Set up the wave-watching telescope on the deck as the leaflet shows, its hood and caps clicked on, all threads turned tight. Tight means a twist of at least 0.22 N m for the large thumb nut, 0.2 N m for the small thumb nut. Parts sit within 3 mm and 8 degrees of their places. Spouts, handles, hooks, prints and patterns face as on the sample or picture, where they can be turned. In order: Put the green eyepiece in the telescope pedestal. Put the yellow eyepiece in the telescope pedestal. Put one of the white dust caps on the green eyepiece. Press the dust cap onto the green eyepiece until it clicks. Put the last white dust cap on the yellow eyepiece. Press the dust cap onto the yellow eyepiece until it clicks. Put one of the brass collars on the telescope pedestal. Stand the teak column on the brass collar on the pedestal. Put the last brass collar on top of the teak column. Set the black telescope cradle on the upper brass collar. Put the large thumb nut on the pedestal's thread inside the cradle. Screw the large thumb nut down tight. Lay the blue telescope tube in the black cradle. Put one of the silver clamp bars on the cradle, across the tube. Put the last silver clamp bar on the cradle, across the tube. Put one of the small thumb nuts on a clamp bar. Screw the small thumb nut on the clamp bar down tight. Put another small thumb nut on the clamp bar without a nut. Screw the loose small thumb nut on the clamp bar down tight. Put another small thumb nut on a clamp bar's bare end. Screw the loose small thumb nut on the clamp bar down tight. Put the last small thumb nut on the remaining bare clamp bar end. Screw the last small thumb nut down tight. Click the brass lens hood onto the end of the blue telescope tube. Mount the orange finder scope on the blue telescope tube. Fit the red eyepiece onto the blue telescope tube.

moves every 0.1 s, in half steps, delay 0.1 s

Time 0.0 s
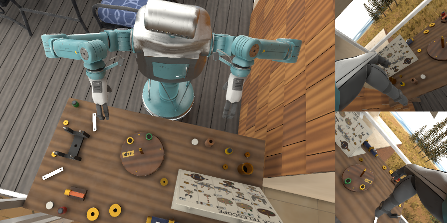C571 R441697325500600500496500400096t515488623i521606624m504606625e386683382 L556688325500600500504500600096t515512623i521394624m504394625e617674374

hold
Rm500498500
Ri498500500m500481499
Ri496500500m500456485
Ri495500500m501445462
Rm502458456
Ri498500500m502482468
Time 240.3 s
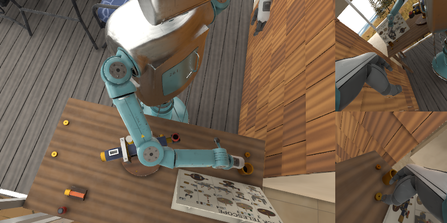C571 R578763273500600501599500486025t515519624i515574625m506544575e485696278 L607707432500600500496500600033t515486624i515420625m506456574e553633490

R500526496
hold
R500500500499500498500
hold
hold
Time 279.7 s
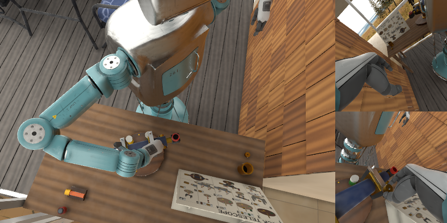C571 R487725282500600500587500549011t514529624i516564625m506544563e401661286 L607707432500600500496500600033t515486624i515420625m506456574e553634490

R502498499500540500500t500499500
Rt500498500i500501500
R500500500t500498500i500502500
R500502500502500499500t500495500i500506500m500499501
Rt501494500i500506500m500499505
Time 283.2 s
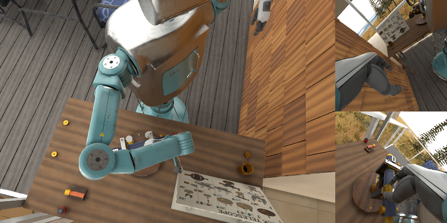C571 R487725282500600500404500529011t515528624i516566625m507543571e449653263 L607707432500600500496500600033t515486624i515420625m506456574e553633490

R500498500500614500500t502510498i501490498m500500497
R500500500500614500500t502508498i501492498m500500497e420508518
R500500500500614500500t502506499i501494499m500500497
R500500500500614500500m500500497
R500500500500612500500t501506499m500501498
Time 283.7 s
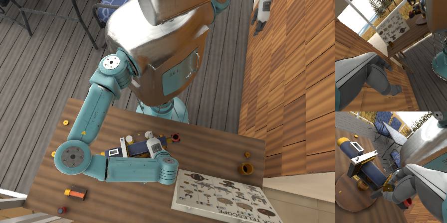C571 R488725282500600500466500594011t515528624i516565625m507543566e431656266 L607707432500600500496500600033t515486624i515420625m506456574e553634490

R500500500500614500500
R498500501500614500500
R498500501500614500500t501507498i500493498m500501499
R500500500500614500500t502509498i501491498
R500500500501602497500t501504499i501495499
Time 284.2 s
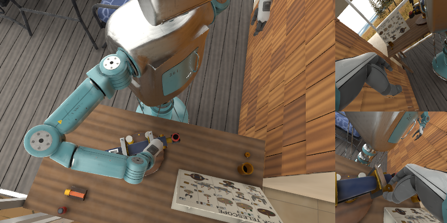C571 R487725282499600500569501572012t515528624i515566625m507544564e407660280 L607707432500600500496500600033t515486624i515420625m506456574e553634490

R500498500501582497500t500499500i501500500m500499501
R501498502502554499500i500501500e473508536
R501500502500526500500t500498500i500502500
R502500499500508500500t500498500i500502500
Rt500497500i500503500
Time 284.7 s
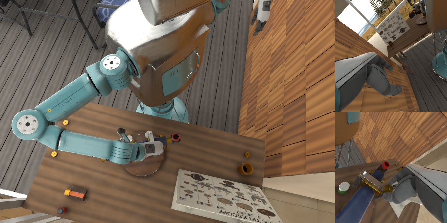C571 R488725282500600500598500518014t515526624i516567626m507544564e396662292 L607707432500600500496500600033t515486624i515420625m506456574e553634490

R500500500t500495500i500505500m500500504
Rm500500506
Rm500500506
R500500500500498500500m500500506
R500500500500484500500
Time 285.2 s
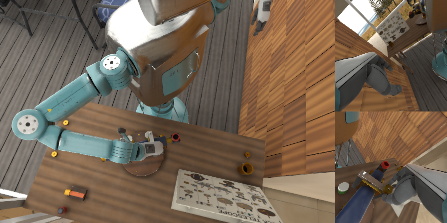C571 R488725282500600500598500517022t515521624i516573626m507544569e396662292 L607707432500600500496500600033t515486624i515420625m506456574e553634490

R500500500500466500500m500500503
R499502498500436500500
R500502500500408500500
R502500499500394500500
R502498499500390500500e584480427
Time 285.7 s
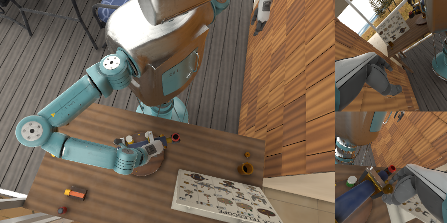C571 R487725282500600500583500556022t515521624i516573626m507544574e403661284 L607707432500600500496500600033t515486624i515420625m506456574e553634490

R500500500500390500500i499500500
R500500500498390501500
R500500500500392500500e594484451
R502500499500392500500t500502500i500496500
R502500499500392500500t500508500i500494500
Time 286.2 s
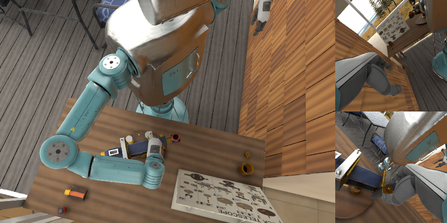C571 R487725282500600500500500600023t515521624i515573626m507544574e425657269 L607707432500600500496500600033t515486624i515420625m506456574e553633490

R500500500500394500500t500510500i500494499e582486477
R500500500500410500500t500504500i500493499
R500500500498434501500i500495500
R500500500500486500500t500504499i501494499
R500500500499532498500t501512497i502489497m500500497
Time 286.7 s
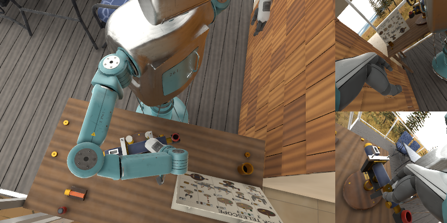C571 R488725282500600501429499570013t515527624i515567625m507544574e443654263 L607707432500600500496500600033t515486624i515420625m506456574e553633490

R499502498499558498500t502517495i503484495
R499500498500560500500t502513496i502487496m500500497
R499500498500560500500t503514496i502486496m500500497e461502511
R500500500500560500500t503511497i502489497
R498500501500562500500t501504499i500496499m500500501
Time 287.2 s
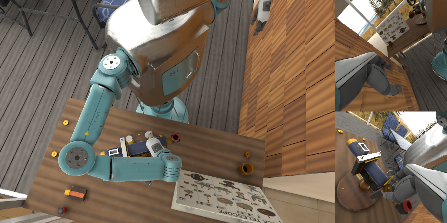C571 R488725282500600500458500591011t514529624i516565625m507544570e435656265 L607707432500600500496500600033t515486624i515420625m506456574e553633490

R498500501500558500500t500499500i500501500
R500500500500538500500t500499500i499502500
R500500500t501499500i500502500
Rt501498500i500502500
Rt501495500i500505500m500500501
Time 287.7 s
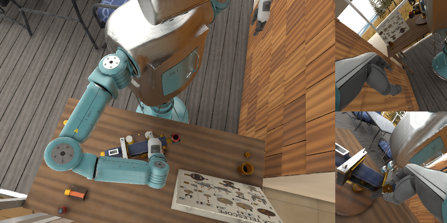C571 R487725282500600500496500600014t513527624i516567625m507544571e426657268 L607707432500600500496500600033t515486624i515420625m506456574e553633490

Rt501495500m500500502
hold
Rt501498500i500502500m499500502
hold
hold
hold
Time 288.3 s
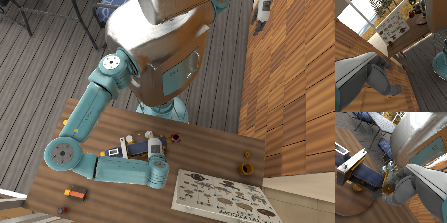C571 R487725282500600500496500600022t514521624i516572625m506544573e426657268 L607707432500600500496500600033t515486624i515420625m506456574e553633490

Rt500502501i499498500
Rt500504501i499496500
Rt501505500i500495500
R502500499500502500500t500505500i500495500
Rt500505500i500495500
Rt500504500i500495500
R500500500500502500500t500505500i500495500
